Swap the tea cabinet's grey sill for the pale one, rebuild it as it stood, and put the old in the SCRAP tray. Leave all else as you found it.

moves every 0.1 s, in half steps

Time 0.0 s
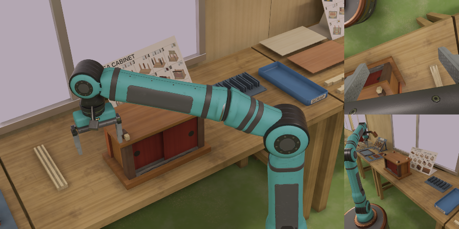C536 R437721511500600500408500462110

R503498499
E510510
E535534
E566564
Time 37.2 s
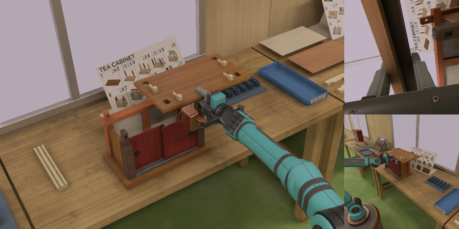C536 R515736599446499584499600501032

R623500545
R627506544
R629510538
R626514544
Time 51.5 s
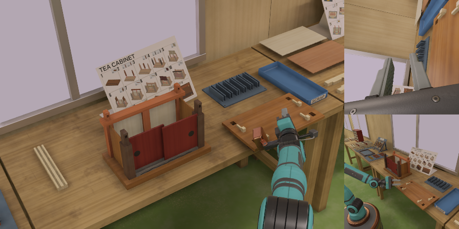C536 R593766602513503599541591492026

R387504425462492514500
R388504436461484515500
R387494454459480517500
R384478468458476516500
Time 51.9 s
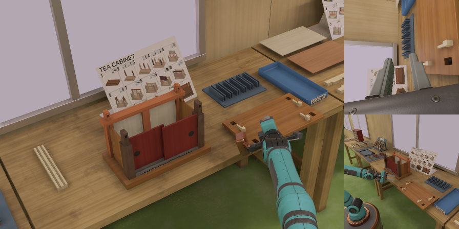C536 R575767591505526596534590474026

R380466478458476514500
R375464483457474513500
R378466488456474509500
R380470492454476506500
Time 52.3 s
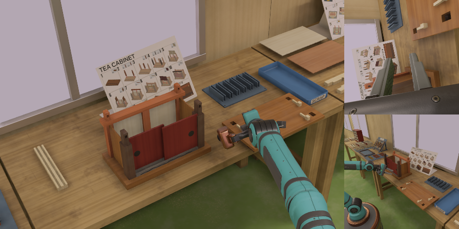C536 R554761587490549587532584457026

R385474497453478503500
R391478499454480500500
R395480503453482498500
R398484503453484496500
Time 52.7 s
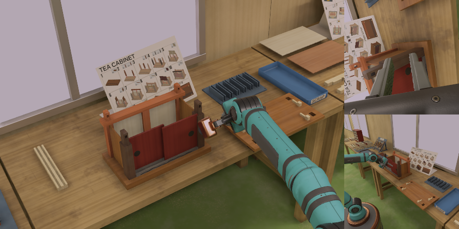C536 R537758586481567571537572442026

R400486508452488493500
R404490511452490489500
R409492514454492488500
R412496516453494485500
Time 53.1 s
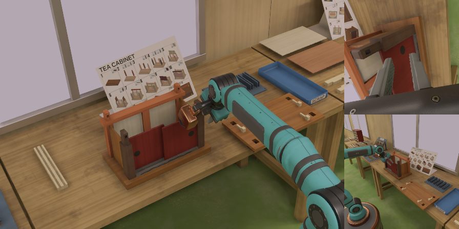C536 R518756587480587545546549426026

R416498518454496483500
R421500521453498480500
R426502525456498480500
R432504526457500478500
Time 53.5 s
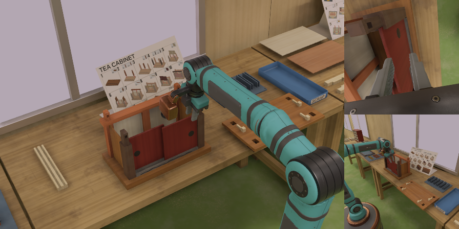C536 R504755590489598520552522417026

R443506523462502481500
R458504518472502485500
R476502511483502489500
R490500505
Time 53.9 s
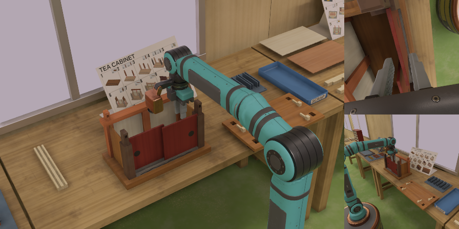C536 R496756593499600501553502415026

R497500501
hold
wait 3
R502498501
hold
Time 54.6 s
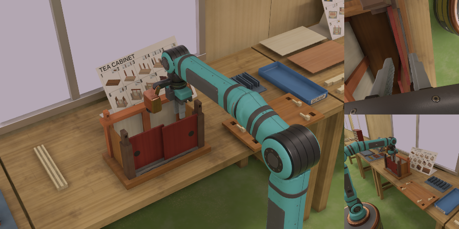C536 R495757594500600500552500415026

hold
R503498499
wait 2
R501510498
R501526498
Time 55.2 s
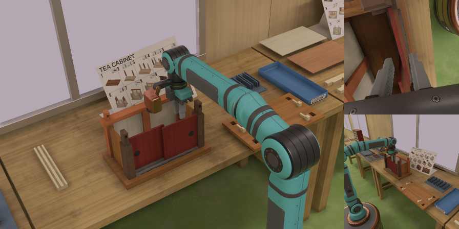C536 R496758594500600500552500415026

R501548498499500502500
R501562498
R501560498
R501548498
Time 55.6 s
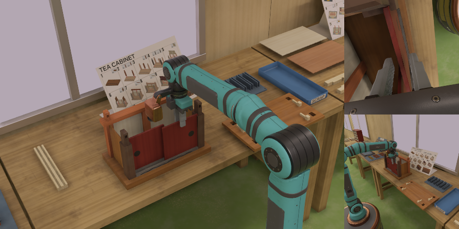C536 R496768594500600500552500415026

R501528498
hold
hold
R501498498500500500474
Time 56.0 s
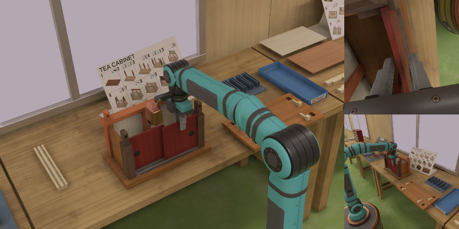C536 R496770594500600500552500415024

hold
hold
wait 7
R493496493
R485492486
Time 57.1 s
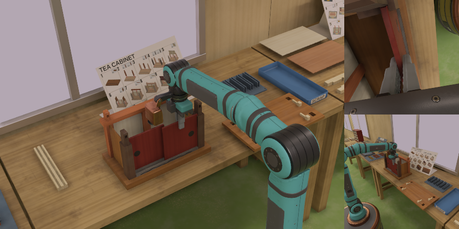C536 R496770594500600500552500415006

R483480482500502500500
R491468480502504501500
R506460475500514500500
R524458468500522500500
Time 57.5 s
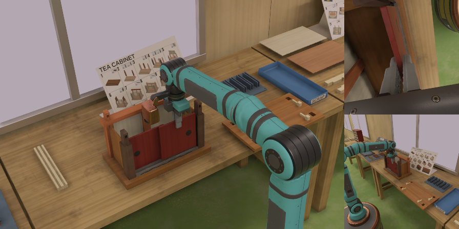C536 R493766591500600500550500413006

R556462467500532500500
R587466476500536500500
R618472489500536500500
R630480502500532500500
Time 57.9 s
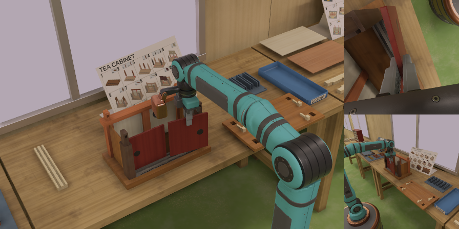C536 R506761586499600500532500405006

R637486514500532500500
R636490526501530498500
R632492543500532498500
R623492559500534498500
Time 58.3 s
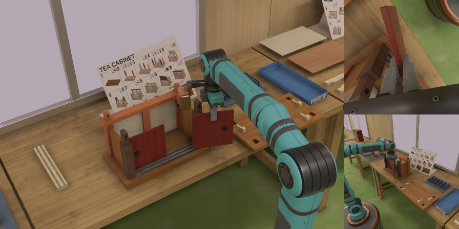C536 R526759589499600500516500401006

R608494581500538498500
R588494602500540498500
R565498620500540498500
R545498630500540498500
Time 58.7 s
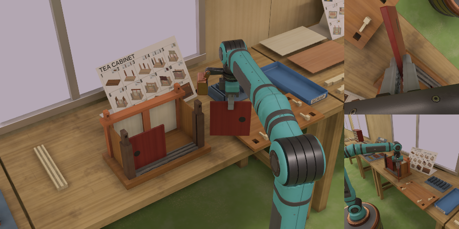C536 R543758603499600500493499400006

R529500636502538498500
R520502639502538498500
R512504639502536498500
R508504639502538499500
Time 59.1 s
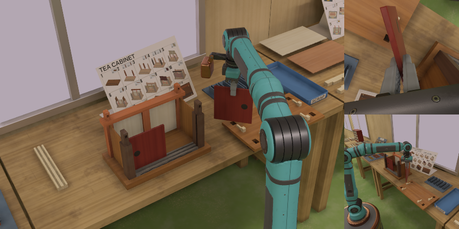C536 R548758626499600500470499404006

R503504638502536499500
R501504637502536499500
R499504638502536499500
R497506638500536500500
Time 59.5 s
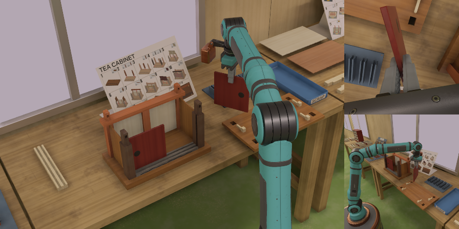C536 R549759651500600500450500413006

R496506639500536500500
R495508637500536500500
R494510636502536499500
R495512634502536499500
